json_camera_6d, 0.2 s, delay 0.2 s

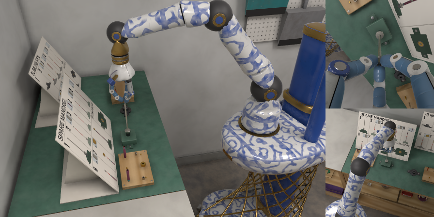R -145 -39 1118, 1 83 55, -69 -39 61, 5, tips 0 -11 146, 9 5 146, -9 5 146. Camera 797, -2 -83 -56
{"arm": {"position": [-0.145, -0.039, 1.118], "rotation": [-0.722, 0.389, -0.573, -0.692, -0.391, 0.607], "gripper": 0.005, "thumb": [0.000, -0.011, 0.146], "index": [0.009, 0.005, 0.146], "middle": [-0.009, 0.005, 0.146]}}

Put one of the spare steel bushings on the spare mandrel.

{"arm": {"position": [-0.145, -0.022, 1.129], "rotation": [-0.721, 0.392, -0.572, -0.692, -0.443, 0.570], "gripper": 0.000, "thumb": [0.000, -0.009, 0.146], "index": [0.007, 0.003, 0.144], "middle": [-0.006, 0.003, 0.145]}}
